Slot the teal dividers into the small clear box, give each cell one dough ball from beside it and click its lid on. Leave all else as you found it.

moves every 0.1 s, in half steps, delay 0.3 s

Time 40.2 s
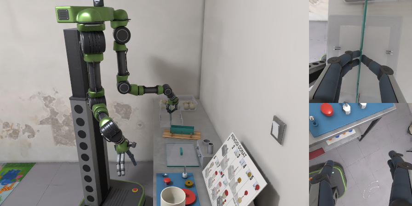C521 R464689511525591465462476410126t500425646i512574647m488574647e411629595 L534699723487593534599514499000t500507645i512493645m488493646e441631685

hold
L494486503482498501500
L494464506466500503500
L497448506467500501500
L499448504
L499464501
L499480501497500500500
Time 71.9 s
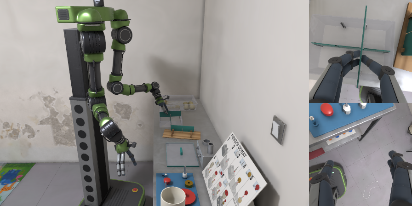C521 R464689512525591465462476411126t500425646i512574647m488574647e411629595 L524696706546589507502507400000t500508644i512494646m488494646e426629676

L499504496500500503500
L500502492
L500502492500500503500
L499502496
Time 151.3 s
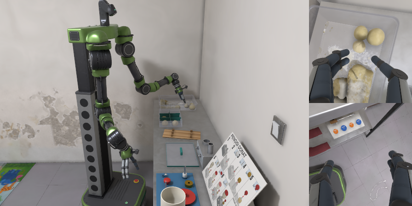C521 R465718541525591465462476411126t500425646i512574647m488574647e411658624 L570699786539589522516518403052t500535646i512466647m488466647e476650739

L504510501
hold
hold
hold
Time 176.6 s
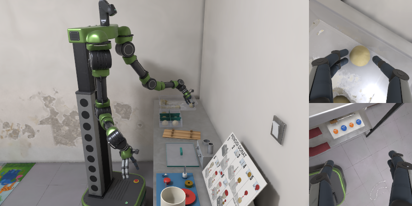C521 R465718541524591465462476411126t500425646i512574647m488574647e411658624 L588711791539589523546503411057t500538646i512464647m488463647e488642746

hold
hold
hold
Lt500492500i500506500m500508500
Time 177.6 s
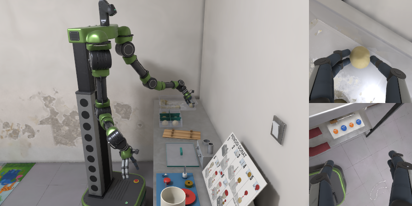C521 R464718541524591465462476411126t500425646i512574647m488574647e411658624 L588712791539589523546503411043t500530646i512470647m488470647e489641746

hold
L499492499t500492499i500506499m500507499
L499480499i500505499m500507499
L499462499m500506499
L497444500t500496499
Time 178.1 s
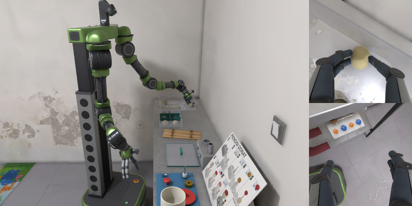C521 R464718541524591465462476411126t500425646i512574647m488574647e411658624 L588712791539589523546503411034t500524644i512474646m488473646e489641746

L497436500t500498500i500502500m500503500
L496440499t500499500
L497454497t500499500i500501500m500502500
L497468497t500499500
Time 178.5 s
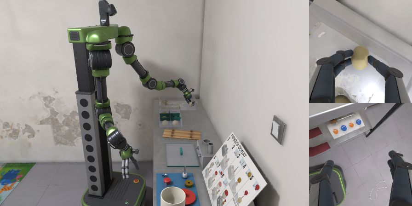C521 R465718541524591465462476411126t500425646i512574647m488574647e411658624 L589706791540589523546503411031t500523645i512475646m488475646e488642745

L499478499t500499500i500501500m500502500
L497486500t500499500
L497490500
Li500501500
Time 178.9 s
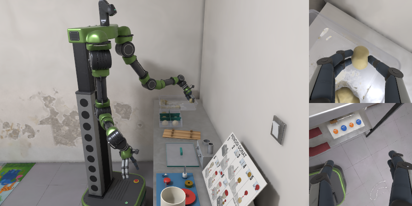C521 R464718541524591465462476411126t500425646i512574647m488574647e411658624 L588698791540589523546503411033t500525645i512475646m488474647e487643745

hold
Lt500499500
hold
hold
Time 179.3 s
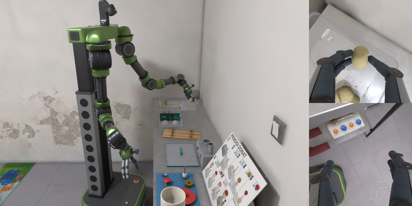C521 R464718541524591465462476411126t500425646i512574647m488574647e411658624 L588697791539589523546503411034t500526646i512474647m488474647e487643745

L493474493
L486450483499500501500
L466434460494496503500
L448434436489492506500
L429452415483486509500
L422468405479482510500
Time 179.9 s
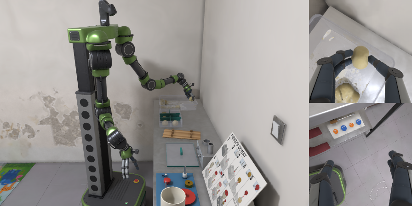C521 R465718541524591465462476411126t500425646i512574647m488574647e411658624 L587691789539589523546502411034t500526646i512474647m488474647e485645743

L418484401479480513500
L418492398479482516500
L418496398480482520500
L415498398483484523500
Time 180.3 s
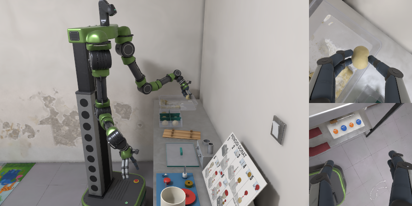C521 R464718541524591465462476411126t500425646i512574647m488574647e411658624 L574685774532593516554496416034t500526646i512474647m488474647e475651735

L418502398484484527500
L416504400486484528500
L419506400487484530500
L422510405489486531500
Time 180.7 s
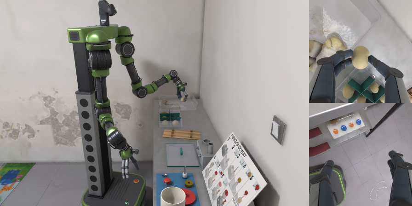C521 R464718541524591465462476411126t500425646i512574647m488574647e411658624 L560685757519598509563495422034t500526646i512474647m488474647e465656727

L435518421492490525500
L453526442493492518500
L472528466496496510500
L486524483497498506500
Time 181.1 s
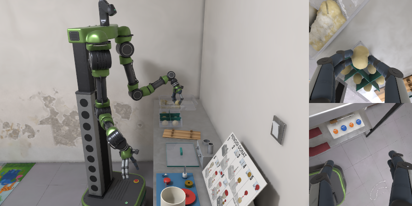C521 R464718541524591465462476411126t500425646i512574647m488574647e411658624 L547687741502600504570501428034t500526646i512474647m488474647e458658721

L494518494
L497512500
hold
hold
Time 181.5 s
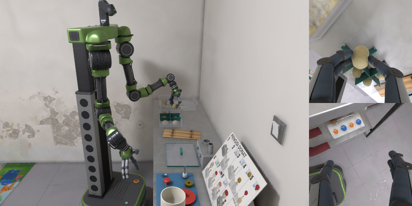C521 R464718541525591465462476411126t500425646i512574647m488574647e411658624 L544691736497600502571503430034t500526646i512474647m488475647e455658719

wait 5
L499500501
hold
hold
hold
L500524500
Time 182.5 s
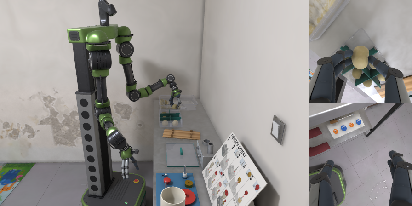C521 R464718541525591465462476411126t500425646i512574647m488574647e411658624 L544692736497600502571503430034t500526646i512474647m488475647e455659719

L500552500
L499574501
L499574501
L499560501
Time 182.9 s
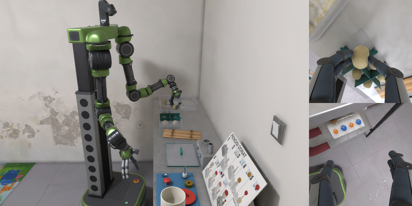C521 R464718541525591465462476411126t500425646i512574647m488574647e411658624 L544696736497600502571503429034t500526646i512474647m488475647e454659719

L499540499
L499524499
L497512500
hold
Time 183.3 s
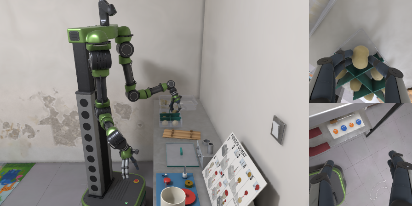C521 R464718541525591465462476411126t500425646i512574647m488574647e411658624 L544707737497600502571503430034t500526646i512474647m488475647e453659719

hold
hold
L499492499
L499484499t500500499i500499500m500500499
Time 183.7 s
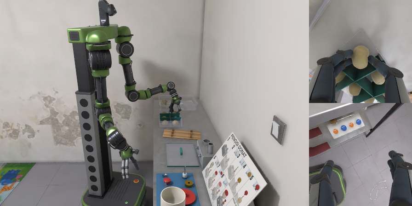C521 R464718541525591465462476411126t500425646i512574647m488574647e411658624 L544708737497600502571503430034t500526646i512474647m488475647e452659718

L499470499t500502500m500499500
L499456501t500503500i500498500m500498500
L499442501t500503500m500498500
L499432499500502500500
L497432483499518496500t500501500
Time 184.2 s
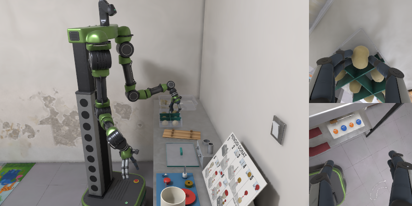C521 R464718541524591465462476411126t500425646i512574647m488574647e411658624 L544705736497600502571503430037t500527646i512473647m488474647e453659719

L496440465499538490500
L496458448499558482500
L494476438499570479500
L493490434501576476500
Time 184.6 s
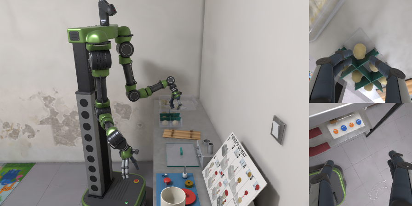C521 R464718541524591465462476411126t500425646i512574647m488574647e411658624 L544694734500600502565502424040t500529646i512472647m488472647e454659719

L491496432506578475500
L493498434507576470500
L494498435511574466500
L494498435511570463500
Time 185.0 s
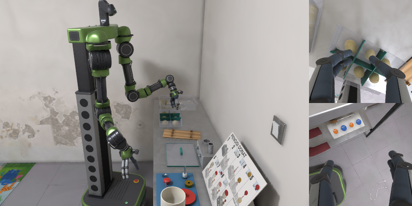C521 R464718541524591465462476411126t500425646i512574647m488574647e411658624 L544691724513599500528496404040t500529646i512472647m488472647e451659717

L491498435514568460500
L491498435517568460500
L493500436520568460500
L494500435523568463500
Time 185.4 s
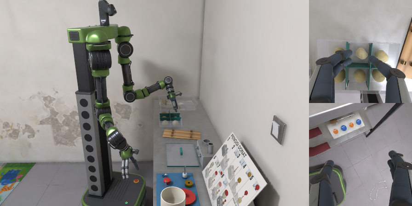C521 R464718541524591465462476411126t500425646i512574647m488574647e411658624 L543691713533594497486502401040t500529646i512472647m488472647e445659715

L496500434523568466500
L493500431525568469500
L494500429528568472500
L494498429531568474500
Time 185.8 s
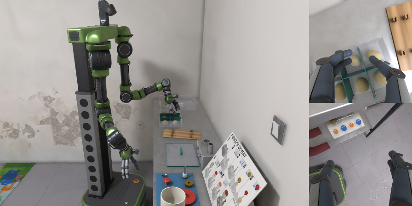C521 R464718541524591465462476411126t500425646i512574647m488574647e411658624 L543691701551586492451521415040t500529646i512472647m488472647e439659715

L496498428532568476500
L496498428534568477500
L496500428534566480500
L497500426535566482500
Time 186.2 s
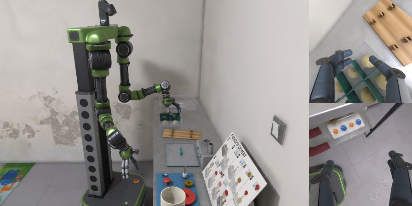C521 R464718541524591465462476411126t500425646i512574647m488574647e411658624 L542690689559579484428543445040t500529646i512472647m488472647e439659715

L497498426535566482500
L497498426538566482500
L496498428537566480500
L496498428537564480500
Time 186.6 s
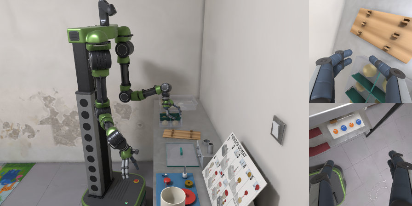C521 R464718541524591465462476411126t500425646i512574647m488574647e411658624 L542691677561576477421559486040t500529646i512472647m488472647e442659715

L496500428537564480500
L497498426537564480500
L497500426537564480500
L497498426535566479500
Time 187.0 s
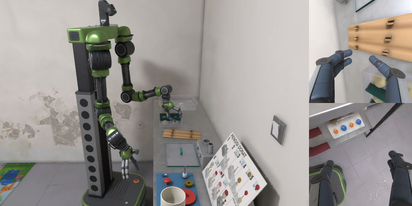C521 R464718541524591465462476411126t500425646i512574647m488574647e411658624 L542690664559575470431566528040t500529646i512472647m488472647e447659713

L497498426535566479500
L497498426535566479500
L497498426537564480500
L497500426538564482500
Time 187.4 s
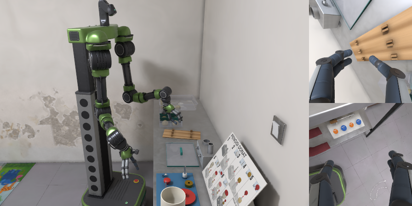C521 R464718541524591465462476411126t500425646i512574647m488574647e411658624 L542690651556575464456563564040t500529646i512472647m488472647e451659709

L497498426538566484500
L497500426538566487500
L497498426540566491500
L498498428540566494500
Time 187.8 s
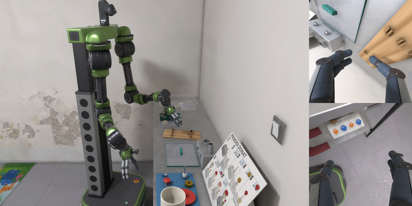C521 R464718541524591465462476411126t500425646i512574647m488574647e411658624 L541691639550578461492549587040t500529646i512472647m488472647e455658704

L498498428541566499500
L498500428538568501500
L498500428537570503500
L500500426533572501500
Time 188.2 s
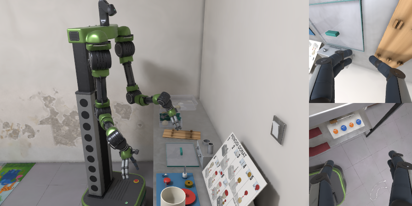C521 R464718541525591465462476411126t500425646i512574647m488574647e411658624 L541691626538585463529527592040t500529646i512472647m488472647e460656695

L500500426527574499500
L498502425520574497500
L497502424514576494500
L497504424508576494500
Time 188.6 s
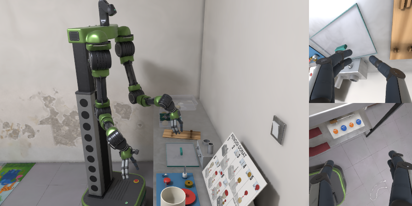C521 R464718540524591465462476410126t500425646i512574647m488574647e411658624 L541691614522592469564511576040t500529646i512472647m488472647e465652686

L498504422506578494500
L498508425503576494500
L500510426501574493500
L498524439499564493500
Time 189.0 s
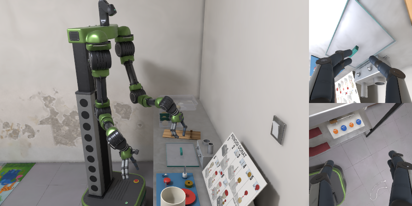C521 R464718540525591465462476410126t500425646i512574647m488574647e411658624 L541692600510594468591504542040t500529646i512472647m488472647e468649680

L499534451497550494500
L497538472497530497500
L499530487497516497500
L499520499
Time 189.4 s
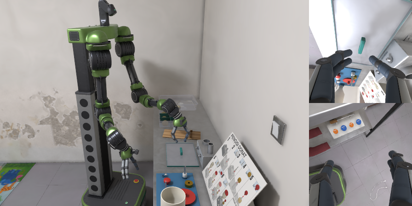C521 R464718540525591466462476410126t500425646i512574647m488574647e411658624 L540696589501594467600500504040t500529646i512472647m488472647e471646676

L499512501
L499506501
hold
hold
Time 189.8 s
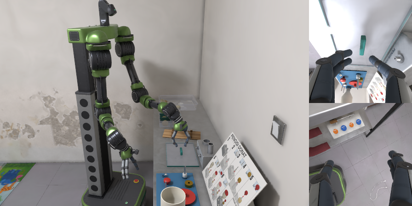C521 R464718541525591465462476410126t500425646i512574647m488574647e411658624 L540700587500594466600499497040t500529646i512472647m488472647e472646676

hold
hold
hold
L499498504
hold
L499498504
L499498504
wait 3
